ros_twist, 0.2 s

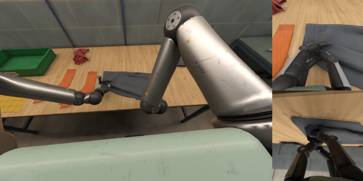R 450 -147 51, 70 -7 -71, 3 100 -8, 0, tips 0 8 140, 23 -13 139, 0 20 152, -23 -14 139. L 581 190 47, 85 -6 -53, -11 -99 -6, 0, tips 0 -7 141, 23 15 139, 0 -19 153, -23 14 138. Base. Head -5 57. Camera 125 -5 620, 54 -5 -84, -9 -100 0

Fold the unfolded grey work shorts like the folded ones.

right_twist: {linear: {x: 0.002, y: 0.000, z: -0.006}, angular: {x: 0.00, y: 0.02, z: 0.02}}
right_gripper: {position: 0.000}
right_thumb: {thumb_x: 0.000, thumb_y: 0.000, thumb_z: 0.000}
right_index: {index_x: 0.000, index_y: 0.000, index_z: 0.000}
right_middle: {middle_x: 0.000, middle_y: 0.000, middle_z: 0.000}
right_ring: {ring_x: 0.000, ring_y: 0.000, ring_z: 0.000}
left_twist: {linear: {x: 0.000, y: 0.000, z: -0.003}, angular: {x: 0.00, y: 0.00, z: 0.00}}
left_gripper: {position: 0.000}
left_thumb: {thumb_x: 0.000, thumb_y: 0.000, thumb_z: 0.000}
left_index: {index_x: 0.000, index_y: 0.000, index_z: 0.000}
left_middle: {middle_x: 0.000, middle_y: 0.000, middle_z: 0.000}
left_ring: {ring_x: 0.000, ring_y: 0.000, ring_z: 0.000}
cmd_vel: {linear: {x: 0.000, y: 0.000}, angular: {z: 0.00}}
head: {pan: 0.00, tilt: 0.00}
